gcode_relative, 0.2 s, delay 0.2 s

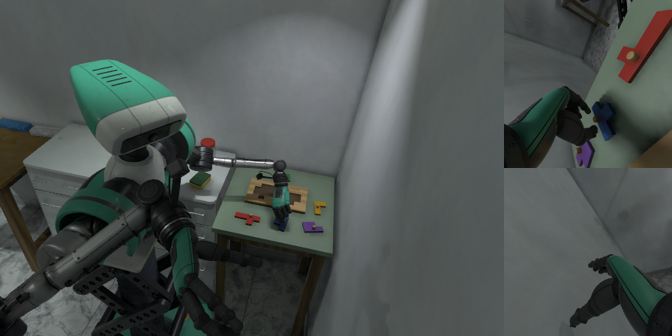R 406 -414 651, 97 -11 -23, -9 -99 8, 96, tips 15 -12 123, 21 106 124, 4 106 125, -13 107 122, -28 104 102. L 464 368 42, 45 -8 -89, 18 98 0, 15, tips 15 -26 124, 15 -68 125, 6 -43 74, -10 -40 66, -21 -39 59. Base. Camera 431 -704 1097, -9 79 -61, 98 18 8

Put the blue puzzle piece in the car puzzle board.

T2 G91 G1 X0.0 Y-0.2 Z-0.7 A0.0 B0.0 C0.0 S14.7
